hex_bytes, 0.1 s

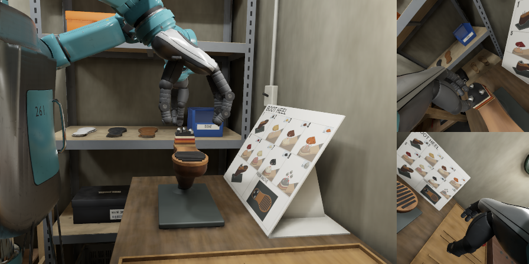R -9 47 484, 0 100 0, 99 0 14, 69, tips 15 5 124, 21 89 126, 4 89 125. L -53 93 816, 0 100 0, 20 0 -98, 21, tips 15 -29 124, 24 -65 125, 6 -65 125. Base. Camera 314, 0 15 99, 100 -2 0

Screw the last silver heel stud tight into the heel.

80080080080080080047580080080080080080080080080080080082C800800800C84800800800800800800800800800800800800
